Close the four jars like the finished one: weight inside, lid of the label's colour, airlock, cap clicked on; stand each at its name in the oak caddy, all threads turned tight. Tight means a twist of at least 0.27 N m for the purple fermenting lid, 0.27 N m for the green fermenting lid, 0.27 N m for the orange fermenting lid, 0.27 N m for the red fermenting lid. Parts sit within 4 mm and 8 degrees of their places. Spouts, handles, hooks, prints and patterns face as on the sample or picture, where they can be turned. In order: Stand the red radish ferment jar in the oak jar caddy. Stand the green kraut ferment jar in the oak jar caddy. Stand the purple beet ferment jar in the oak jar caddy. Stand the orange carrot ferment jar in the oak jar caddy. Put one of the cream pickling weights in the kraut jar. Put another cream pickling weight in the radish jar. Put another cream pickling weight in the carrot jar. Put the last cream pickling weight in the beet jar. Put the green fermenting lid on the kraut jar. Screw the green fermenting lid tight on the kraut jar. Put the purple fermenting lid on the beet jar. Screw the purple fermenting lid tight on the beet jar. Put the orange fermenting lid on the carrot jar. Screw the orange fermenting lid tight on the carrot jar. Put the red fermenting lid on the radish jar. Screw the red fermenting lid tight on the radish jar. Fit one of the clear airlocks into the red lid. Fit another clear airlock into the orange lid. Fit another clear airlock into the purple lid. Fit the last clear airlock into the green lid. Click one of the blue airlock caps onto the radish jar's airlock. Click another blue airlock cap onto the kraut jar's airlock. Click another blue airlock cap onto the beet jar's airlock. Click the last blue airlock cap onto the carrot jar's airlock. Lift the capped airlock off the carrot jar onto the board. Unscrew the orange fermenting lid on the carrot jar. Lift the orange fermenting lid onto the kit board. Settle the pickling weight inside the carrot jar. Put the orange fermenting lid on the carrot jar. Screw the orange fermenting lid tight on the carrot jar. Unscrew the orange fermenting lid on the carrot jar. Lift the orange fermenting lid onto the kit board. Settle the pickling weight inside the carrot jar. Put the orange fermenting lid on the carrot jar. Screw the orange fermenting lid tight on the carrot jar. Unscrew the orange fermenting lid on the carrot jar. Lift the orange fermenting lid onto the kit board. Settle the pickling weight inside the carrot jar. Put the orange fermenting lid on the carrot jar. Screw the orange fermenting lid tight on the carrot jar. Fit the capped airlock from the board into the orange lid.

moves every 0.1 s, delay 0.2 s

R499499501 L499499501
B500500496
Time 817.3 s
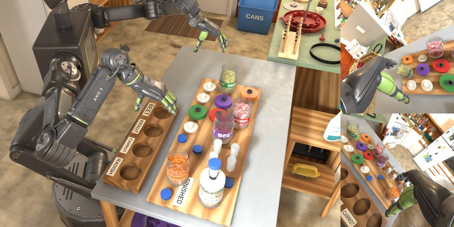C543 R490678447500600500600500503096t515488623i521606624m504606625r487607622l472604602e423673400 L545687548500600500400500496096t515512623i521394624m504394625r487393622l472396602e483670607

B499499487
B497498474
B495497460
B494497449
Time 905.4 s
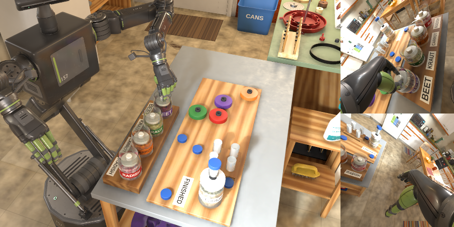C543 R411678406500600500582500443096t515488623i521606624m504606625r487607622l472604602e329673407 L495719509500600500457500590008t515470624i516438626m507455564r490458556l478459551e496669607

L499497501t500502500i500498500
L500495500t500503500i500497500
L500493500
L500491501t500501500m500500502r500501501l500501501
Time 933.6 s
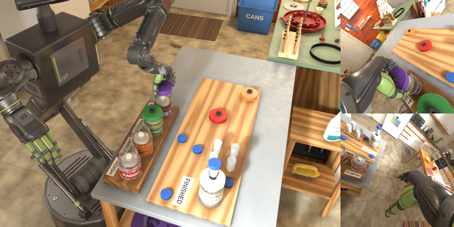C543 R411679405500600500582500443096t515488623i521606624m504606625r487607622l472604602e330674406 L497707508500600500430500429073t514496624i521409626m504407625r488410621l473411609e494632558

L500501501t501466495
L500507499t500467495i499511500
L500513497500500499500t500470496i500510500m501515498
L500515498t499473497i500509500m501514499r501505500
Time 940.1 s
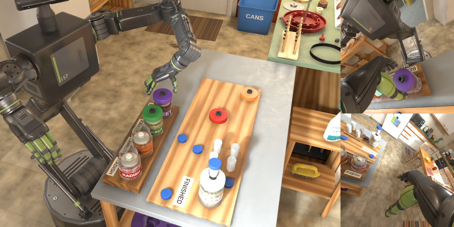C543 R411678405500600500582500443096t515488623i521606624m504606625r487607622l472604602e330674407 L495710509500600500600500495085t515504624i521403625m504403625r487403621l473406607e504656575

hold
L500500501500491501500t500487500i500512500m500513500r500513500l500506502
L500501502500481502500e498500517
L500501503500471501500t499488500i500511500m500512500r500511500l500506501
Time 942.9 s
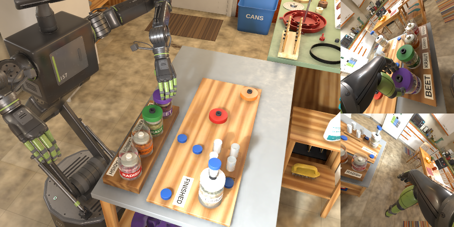C543 R410678406500600500582500443096t515488623i521606624m504606625r487607622l472604602e329673407 L495713509501600497485503599056t515489624i520419625m504418625r487417621l472415610e493655609

L501517502503540501500t501498501i501497501e512520485
L501517502503542500500
L500518502503545500500i501497501m500498501
L500518501502547500500m500497501
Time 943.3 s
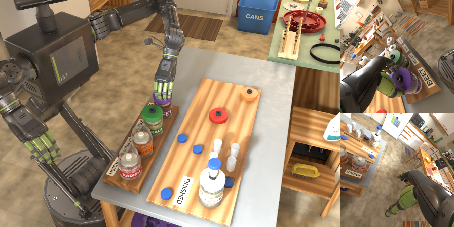C543 R410678406500600500582500443096t515488623i521606624m504606625r487607622l472604602e330674406 L495713509500600497539503592056t516490625i521419625m504419625r487417621l472415610e496661606

L501518501502547500500t499498500i502496501e515506460
L501518501503547499500t499497500e513503457
Re498498501 L500518501503546499500m499497501e511504454
L500518501502547499500t496497500i502496501e508505457
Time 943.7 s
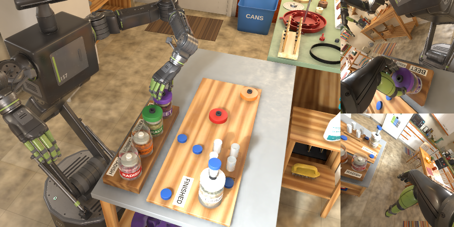C543 R410678406500600500582500443096t515488623i521606624m504606625r487607622l472604602e330674407 L495713509498600497588503548056t518490625i521419625m504418625r487417621l472415610e502663592

L500518502501544499500t493497500m500496501e505501460
L500517502501528499500t490496500e502499475
L500517501501512499500i500497499m502498502r500504500l500503500e501503488
Lt488487499i499505499m502502501l500504500
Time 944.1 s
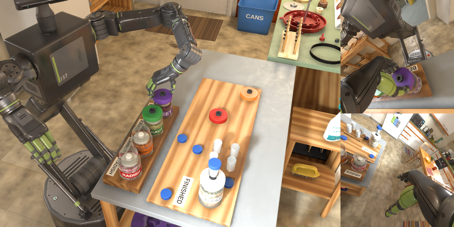C543 R410678406500600500582500443096t515488623i521606624m504606625r487607622l472604602e329673407 L495713509498600499599502489058t527490624i522415626m502420624r487417621l472415610e505662575

L501516500t490475497i499512499m501505501
L501515500t492470495i499514499m501506501
L500512501500497501500t491477498i499508500m501504502r500499500l500498500
L500508501500492501500t489492500i499500500m501499502r500495500l501497500
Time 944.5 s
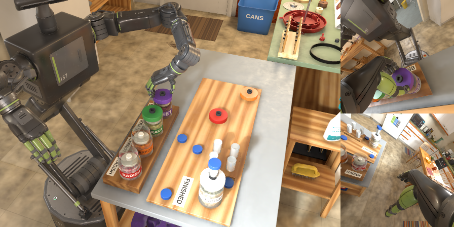C543 R410678406500600500582500443096t515488623i521606624m504606625r487607622l472604602e330674407 L495713509499600500599500486056t527489624i521418625m503419623r487421621l472419610e505661573

L499502501500492501500t491503500i500496500m501495502r500493500l501496500
L498496501t490504500i500495500m501495502r500494500
L498490501499499500500t490504500i500495500m501494502l500497500
L498483500i500498500l500497500
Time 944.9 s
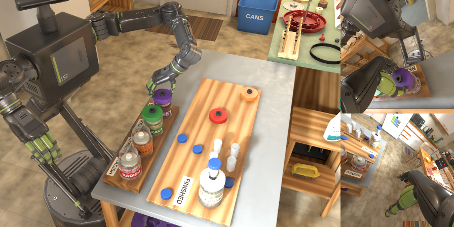C543 R411678406500600500582500443096t515488623i521606624m504606625r487607622l472604602e330674407 L495713510498600501600502495058t521490625i521417625m504418624r487415621l473415610e505661575

L498476501t499501500m500499500e498487501
L499471502500500499500t502500500m500501499
L500472502t502499500
L499477501
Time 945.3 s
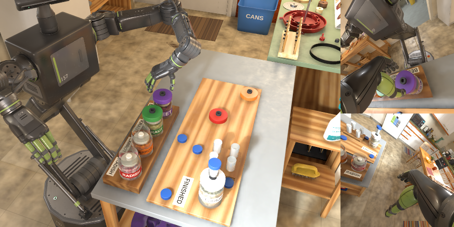C543 R411678405500600500582500443096t515488623i521606624m504606625r487607622l472604602e329674407 L494705509499600500600501495065t513493625i521413625m504413626r487413621l473411609e504658576

L500486501
hold
hold
L499500501
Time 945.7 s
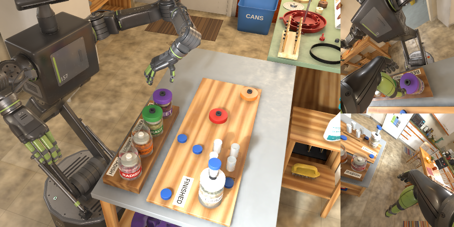C543 R411678405500600500582500443096t515488623i521606624m504606625r487607622l472604602e329673407 L495697510500600500600500496064t515493625i521413625m504414625r487413621l473411609e503654576

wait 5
B501501495
B506503482
B512505464
B517507448
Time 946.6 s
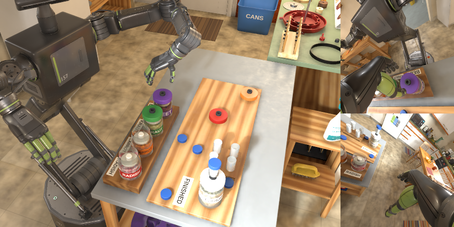C543 R410678405500600500582500442096t515488623i521606624m504606625r487607622l472604602e329673407 L494697508500600500600500495064t515493625i521413625m504414625r487413621l473411609e504654575

L502501500500500500500 B519509440
B520509440
B517508449
B512506462
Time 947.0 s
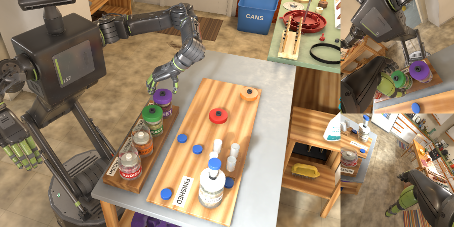C543 R398679401500600500572500430096t515488623i521606624m504606625r487607622l472604602e319673415 L498697490500600500598500479064t515493625i521413625m504414625r487413621l473411609e516654557

B506503480
hold
hold
hold
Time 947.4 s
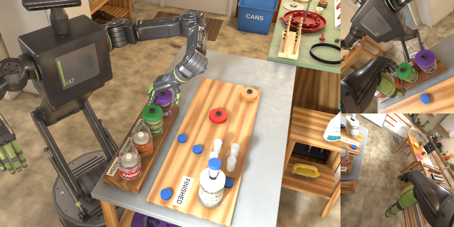C543 R392678400500600500565500424096t515488623i521606624m504606625r487607622l472604602e312673423 L499697479500600500595500470064t515493625i521413625m504414625r487413621l473411609e525654541

hold
hold
hold
hold
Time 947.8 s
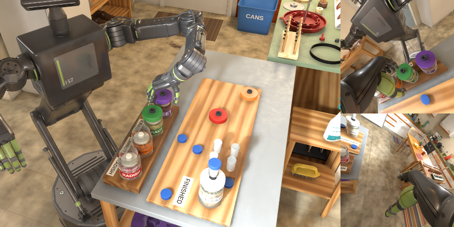C543 R391678400500600500565500424096t515488623i521606624m504606625r487607622l472604602e313673422 L498697479500600500595500470064t515493625i521413625m504414625r487413621l473411609e524654541

hold
L501488502500499500500t500509500i500491500m500491500r500491500l499492497
L503480503500498500500t500515499i500485500m500484500r500487500l500488495
L508484507500494500500i500488500r500488500l499489495
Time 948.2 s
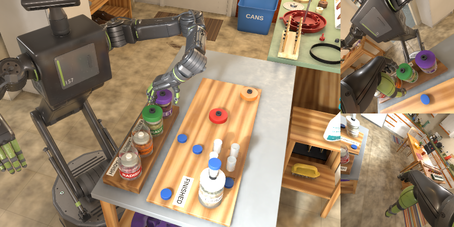C543 R391678400500600500565500424096t515488623i521606624m504606625r487607622l472604602e313673422 L499697479500600500595500470065t515493625i521413625m504414625r487413621l473411609e524654541

L514494511500489500500t500508500i500494500r500492500l500494497
L522502516499483500500
L527508520500479500500e503505535
L530511522500476500500
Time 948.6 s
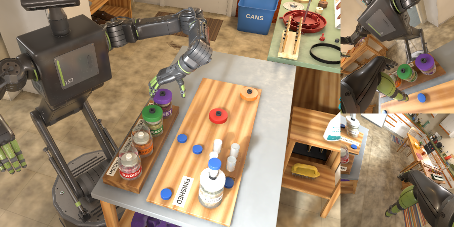C543 R391679400500600500565500424096t515488623i521606624m504606625r487607622l472604602e313673422 L505692483500600500599500486095t514509624i521398625m504398625r487398622l472400605e525654549

L532511523500474500500
L533512523500474500500
L533513523500474500500
L533512523500474500500
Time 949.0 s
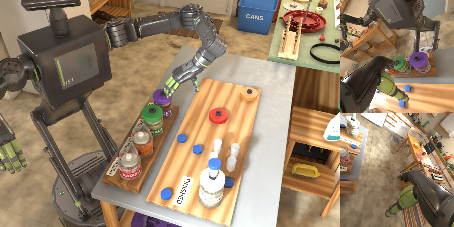C543 R391678400500600500565500424096t515488623i521606624m504606625r487607622l472604602e313674422 L518697493499600500597501524095t515508624i521398626m504398625r487397622l472400604e525658565

L533511523500474499500e493506532
L533512523500474499500
L532512523499474499500
L532512523499474500500
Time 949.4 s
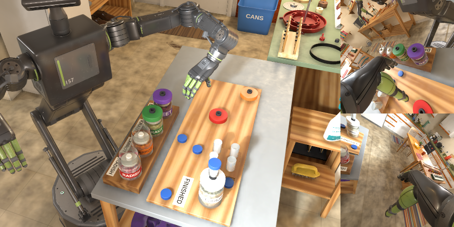C543 R391678400500600500565500424096t515488623i521606624m504606625r487607622l472604602e313674422 L531702501500600500584500555095t515508624i521398626m504398625r487397622l472400604e523661576

L532511522500474500500
L533511522500474500500
L533512522500474499500
L532512522500475499500
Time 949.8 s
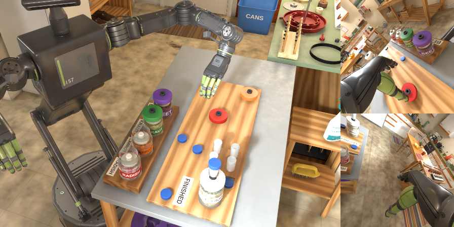C543 R391678400500600500565500424096t515488623i521606624m504606625r487607622l472604602e313673422 L545708511499600500556501583095t515508624i521398626m504398625r487397622l472400604e519665588

L532512522500474500500
L533512522500474500500
L532512522500474500500
L533512522500474499500
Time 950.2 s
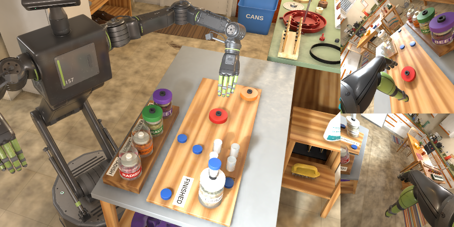C543 R391678400500600500565500424096t515488623i521606624m504606625r487607622l472604602e313673422 L561714522499600500515501599095t515508624i521398626m504398625r487397622l472400604e515669596

L532512522500474499500
L533512522500474500500
L533511522500474500500
L532512522500474499500
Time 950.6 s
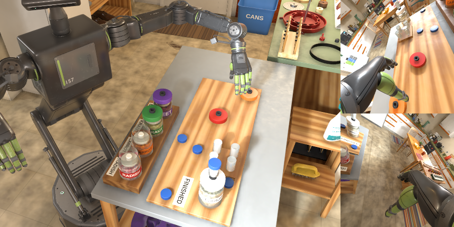C543 R391678400500600500565500424096t515488623i521606624m504606625r487607622l472604602e313673422 L574719530500600499481500598095t515508624i521398626m504398625r487397622l472400604e513670599

L530511520500475499500
L526510518501479500500
L521509513500484500500
L513512508500489499500
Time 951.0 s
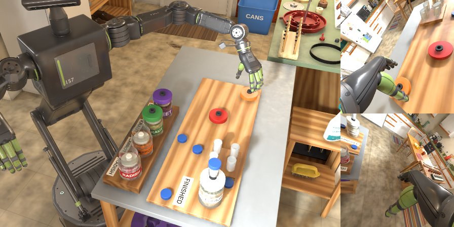C543 R391678400500600500565500424096t515488623i521606624m504606625r487607622l472604602e313673422 L588725540500600499446500584095t515508624i521398626m504398625r487397622l472400604e513671600

L507513504500494499500
L502510502
L500505500
hold
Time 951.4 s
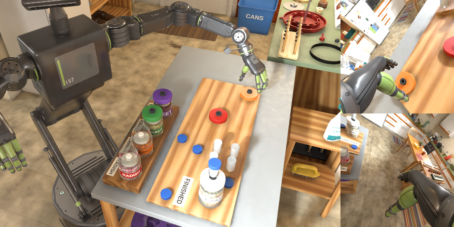C543 R391678400500600500565500424096t515488623i521606624m504606625r487607622l472604602e313673422 L593730543500600499435500576095t515508624i521398626m504398625r487397622l472400604e514671598

hold
L499499500
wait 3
L498498499
hold
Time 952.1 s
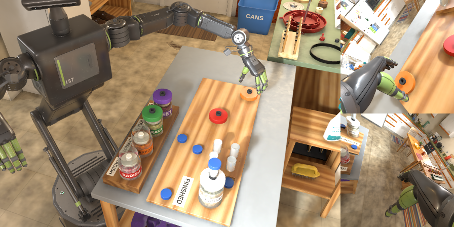C543 R391678400500600500565500424096t515488623i521606624m504606625r487607622l472604602e313673422 L593731543500600499435501576095t515508624i521398626m504398625r487397622l472400604e514671598

hold
hold
L499488500500498500500
L499478500500496500500
L500479499500490500500
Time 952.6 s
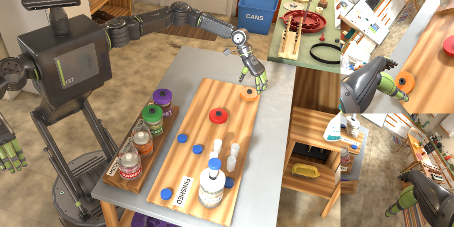C543 R391678400500600500565500424096t515488623i521606624m504606625r487607622l472604602e313673422 L593731543500600500435500576095t515508624i521398626m504398625r487397622l472400604e513671599

L501488499500483500500
L501497500501475500500
L502500499500468500500
L502502499500464500500
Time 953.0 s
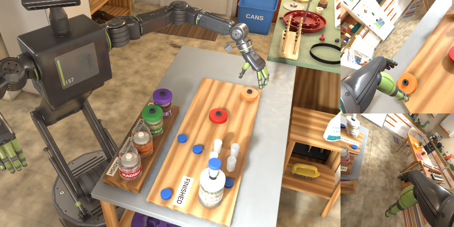C543 R391678400500600500565500424096t515488623i521606624m504606625r487607622l472604602e313673422 L593724543500600500424500565095t515508624i521398626m504398625r487397622l472400604e512671600

L502502499500462500500
L502502499500461500500
L503502499500462500500
L502502498500468500500
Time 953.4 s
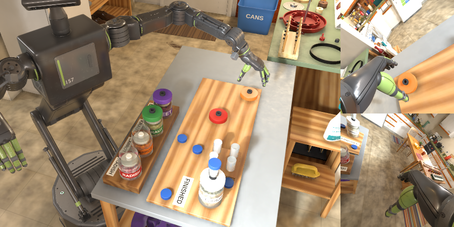C543 R391678400500600500565500424096t515488623i521606624m504606625r487607622l472604602e313673422 L594725543500600500402500521095t515508624i521398626m504398625r487397622l472400604e513671599

L501504499500474500500
L501508500500483500500
L500511500500491500500
L499509500500496500500
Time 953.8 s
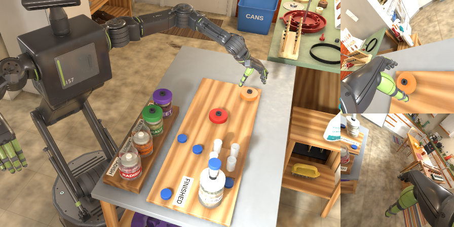C543 R391678400500600500565500424096t515488623i521606624m504606625r487607622l472604602e313673422 L595727542500600500404500473095t515508624i521398626m504398625r487397622l472400604e518671591

L499505500e501498499
Re500500500 Le500498499
hold
hold
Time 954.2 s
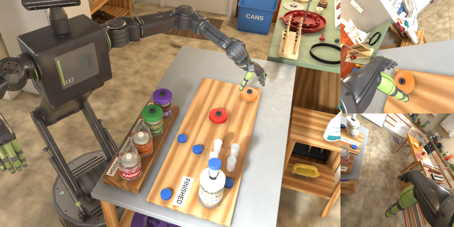C543 R392678400500600500565500424096t515488623i521606624m504606625r487607622l472604602e312673423 L595731542500600500407500464095t515508624i521398626m504398625r487397622l472400604e519671589

hold
L499509500
L499518501
L500520501
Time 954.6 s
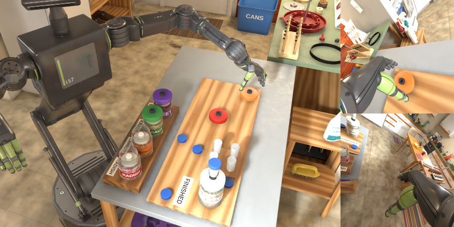C543 R391678400500600500565500424096t515488623i521606624m504606625r487607622l472604602e313673422 L595731542500600500406500465095t515508624i521398626m504398625r487397622l472400604e519671589

L500517500
L499515499
L499513500
L499507500
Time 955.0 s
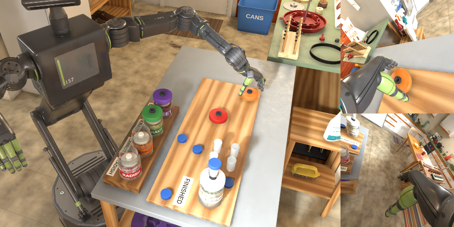C543 R391678400500600500565500424096t515488623i521606624m504606625r487607622l472604602e313673422 L595739542500600500406500465095t515508624i521398626m504398625r487397622l472400604e520672587

L499502500
hold
hold
Lt500494500i500505500m500507500r500505500l500505503
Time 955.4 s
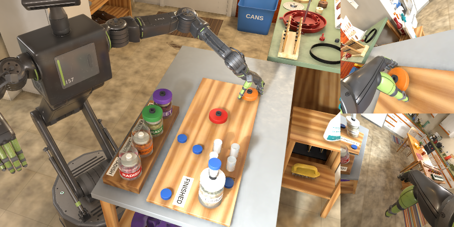C543 R391678400500600500565500424096t515488623i521606624m504606625r487607622l472604602e313673422 L595743542500600500406500465095t515508624i521398626m504398625r487397622l472400604e520673587

Lt500488500i500511500m500513500r500512500l500509504
Lt500488500i500511499r500512500
Lt500496499i500503499m500505500r500504500l500502501
Lt500499500i500499500m500501500r500505500l500504501
Lt501481500i500507501m500505500
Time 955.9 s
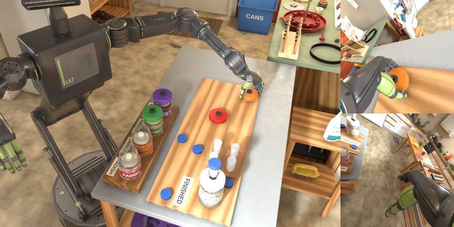C543 R391678400500600500565500424096t515488623i521606624m504606625r487607622l472604602e313673422 L595743542500600500406500465075t515499624i521409626m504408625r487408622l472407608e520673587

L499496500t502465497i499516500m500510499r500504500
L498486499t501463495i499517499m500512499r500505500
L494477497t500468496m500514499l500501500
L486476491t499474498i500513500m501511500r501505500l500502500
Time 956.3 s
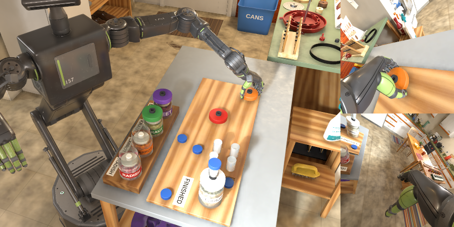C543 R391678400500600500565500424096t515488623i521606624m504606625r487607622l472604602e313673422 L595743542500600500406500465071t516495624i521411626m504408625r487410622l472411609e520673587

L477480484500499500500t498481499i500509500m501509500r501503500
L466483476500498500500t498486499i500506500m501507499r501502500e500494501
Re500500499 L457484469500498500500t498489500i499504500m500506500e502495497
L452484466500498500500m500507500e503496492
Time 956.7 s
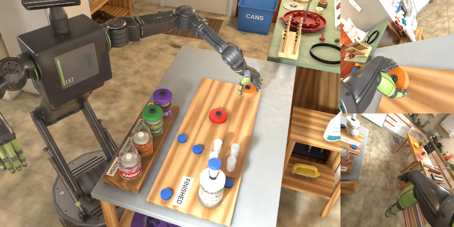C543 R391678400500600500565500424096t515488623i521606624m504606625r487607622l472604602e312673423 L588733537500600500407500464071t516495625i521412626m504408625r487411622l472413609e519671589

L450484465t499489500i499503500m500506500e505495487
L450483464500498501500t499487500m500507500
L450483463500498501500t499484500i500505501
L451484464500498501500
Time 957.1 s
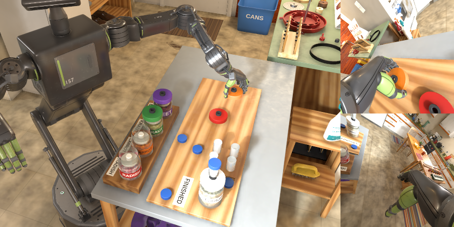C543 R391678400500600500565500424096t515488623i521606624m504606625r487607622l472604602e313674422 L571727524501600500408501461072t515497624i521412625m504408625r487411622l472413609e520670586

L450484464500498501500i500506500m501508499
L450484464500498501500t500479499i500509500m501510499r501504500e509490460
Re500500500 L449484463500498501500t500474498i499511499m501511499e508485455
L450484464500498501500t500475498i499509500m500510499e503474449
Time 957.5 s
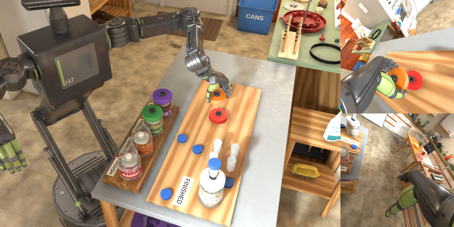C543 R391678400500600500565500424096t515488623i521606624m504606625r487607622l472604602e313674422 L550720509501600500409500458071t515496624i521412626m504408625r487410622l472413609e524667574

Re498496502 L449483463500498501500t500477499i499508500r500504500e498462447
L450484465501498500500t500480499i499507500m500509499e490455444
L450483465501498500500t500482499i499506500m501508499r500503500e481450442
L451483465500498501500t500484500i500505500e472450445
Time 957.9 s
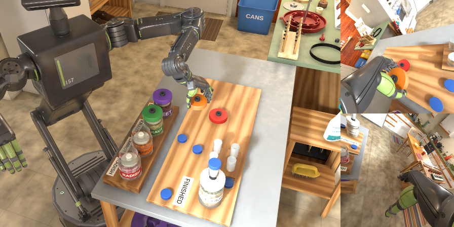C543 R391679400500600500565500424096t515488623i521606624m504606625r487607622l472604602e313674422 L528714493500600499410500456070t515496624i521412626m504408625r487411622l472413609e526657554

L451483465500498501500e465453447
L451484466500498501500t499485500e459459450
L451484466500498501500m500507500e458469454
L453484467499498501500t499484500r501503500e457476459
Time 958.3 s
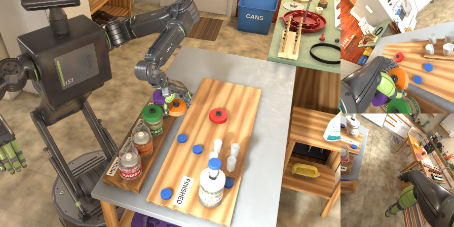C543 R391679400500600500565500424096t515488623i521606624m504606625r487607622l472604602e313674422 L507707477501600500412501453071t515496624i521412626m504408625r487411622l472413609e515636530

L456486470499498500500e460484464
L463494474t500483500i499505500m500508500e469496468
L471504480500499501500e478506473
L482513488t500482499i499506500
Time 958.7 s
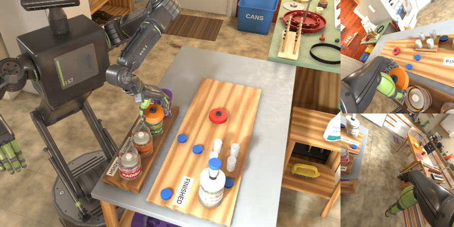C543 R391679400500600500565500424096t515488623i521606624m504606625r487607622l472604602e313674422 L487700462501600500414501450071t515496624i522412626m504408625r487411622l472413609e496625511

L491517495
L498512499t499481499
L500506501t499483499
L500502502t499484500i500505500
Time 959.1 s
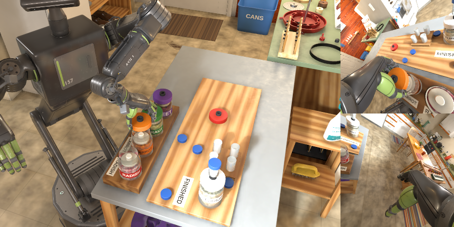C543 R391679400500600500565500424096t515488623i521606624m504606625r487607622l472604602e313674422 L478705455500600500414500449071t515496624i521412626m504408625r487411622l472413609e490628502

Lt499486500
L500499501t499487500i500504500m501507499
Li499503500
Lr500502500
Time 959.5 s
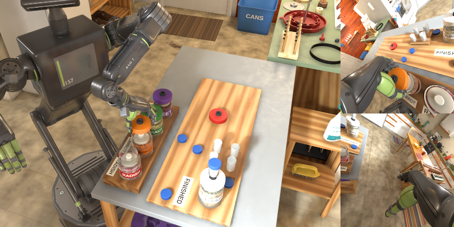C543 R391679400500600500565500424096t515488623i521606624m504606625r487607622l472604602e313674422 L478707455500600500414500449071t515496624i521412626m504409625r487411622l472413609e490629502

hold
L501499502t499487500
L501499503
hold
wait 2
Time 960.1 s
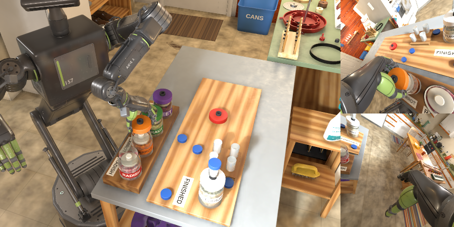C543 R391679400500600500565500424096t515488623i521606624m504606625r487607622l472604602e313674422 L478707455500600500414500449071t515496624i521412625m504408625r487411622l472413609e491629502

L501508501
L501516500
L500517500
L500512501
L500510502
